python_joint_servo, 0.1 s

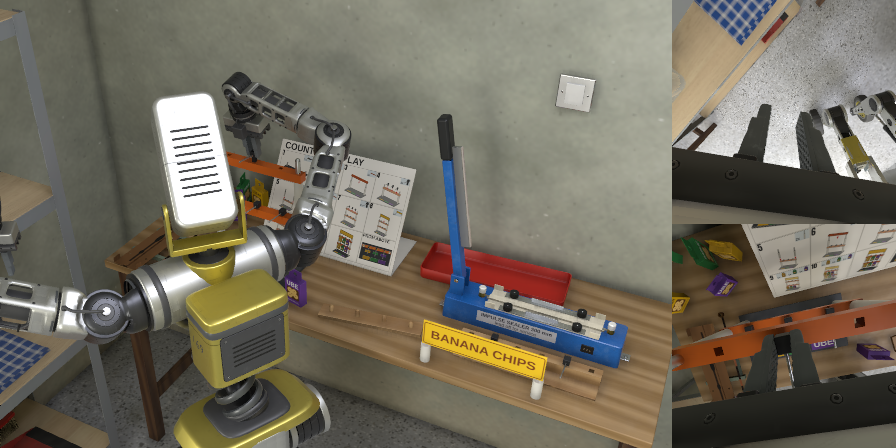R joints 117 48 -101 75 -90 104 86, 522 -371 330, 12 -23 -97, -89 -46 0, 15. L joints 135 61 -125 101 -70 84 3, 443 318 274, 12 -6 -99, -51 -86 0, 27. Torso joints 368. Base. Camera -1122 508 1294, 69 -48 -54, -57 -82 0
right.servo_j([2.047, 0.845, -1.756, 1.307, -1.577, 1.809, 1.498])
right.gripper.move(0.015)
left.servo_j([2.357, 1.072, -2.183, 1.768, -1.222, 1.471, 0.059])
left.gripper.move(0.027)
torso.move(0.368)
base.move(0.000, 0.000, 0.000)

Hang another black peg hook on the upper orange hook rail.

right.servo_j([2.026, 0.859, -1.759, 1.334, -1.585, 1.786, 1.514])
right.gripper.move(0.000)
